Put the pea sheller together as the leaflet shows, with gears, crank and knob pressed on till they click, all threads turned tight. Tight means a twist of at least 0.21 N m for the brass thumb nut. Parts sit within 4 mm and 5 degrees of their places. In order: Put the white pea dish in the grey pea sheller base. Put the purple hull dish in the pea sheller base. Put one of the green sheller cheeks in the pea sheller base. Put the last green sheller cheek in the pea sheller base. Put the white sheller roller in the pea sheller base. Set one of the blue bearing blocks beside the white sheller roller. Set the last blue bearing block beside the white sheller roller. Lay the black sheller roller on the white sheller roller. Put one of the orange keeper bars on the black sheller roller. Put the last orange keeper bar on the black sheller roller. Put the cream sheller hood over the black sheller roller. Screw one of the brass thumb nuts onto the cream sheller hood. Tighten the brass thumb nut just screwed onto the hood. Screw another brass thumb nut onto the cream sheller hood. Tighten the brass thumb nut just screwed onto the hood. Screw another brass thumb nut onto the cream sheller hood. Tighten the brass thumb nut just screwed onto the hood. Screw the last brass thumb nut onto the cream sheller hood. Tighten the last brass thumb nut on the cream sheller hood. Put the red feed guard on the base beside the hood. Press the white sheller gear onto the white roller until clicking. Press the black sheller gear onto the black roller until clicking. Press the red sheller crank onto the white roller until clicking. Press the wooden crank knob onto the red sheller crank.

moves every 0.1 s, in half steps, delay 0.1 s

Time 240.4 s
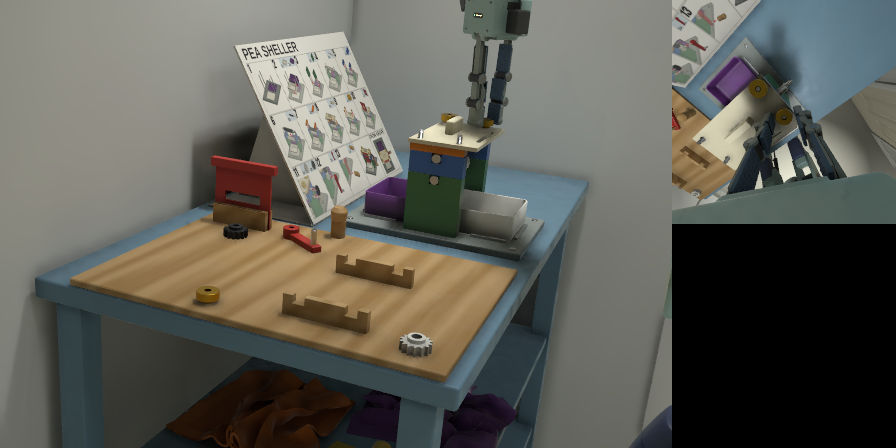C518 R565558575500600500561500579036e598449504

R500500500500392500500
R500500500500392500500
R501500501500392500500
R503500500500396500500
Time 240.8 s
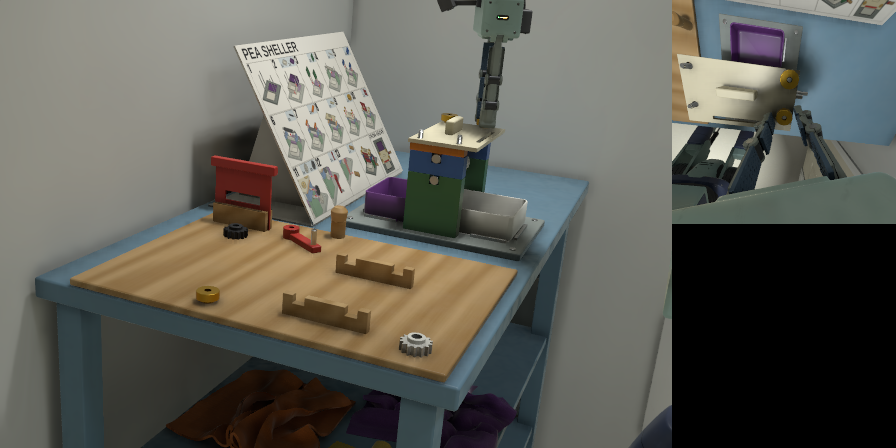C518 R565558575500600500483500599036e602449506

R500500500500414500500
R499500499500436500464
R499500499500472500500
R500500500500510500500
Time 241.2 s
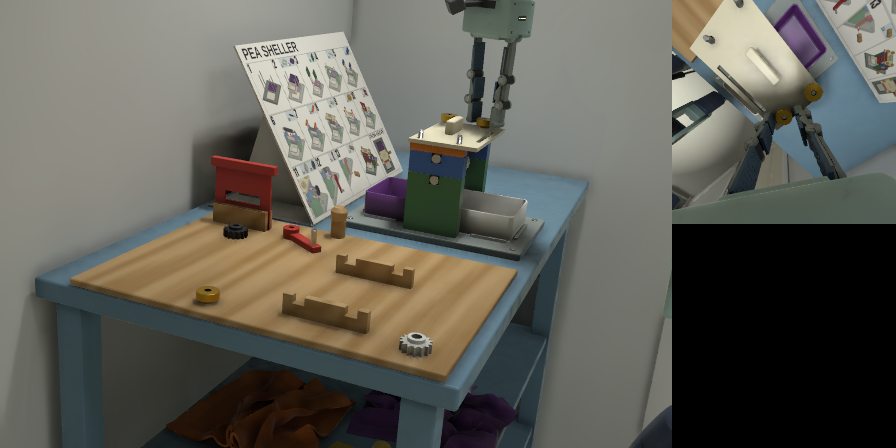C518 R565557575499600500434499575036e604449507

R500500500500542500500
R500500500500562500500
R500500500500570500500
R500500500500570500500
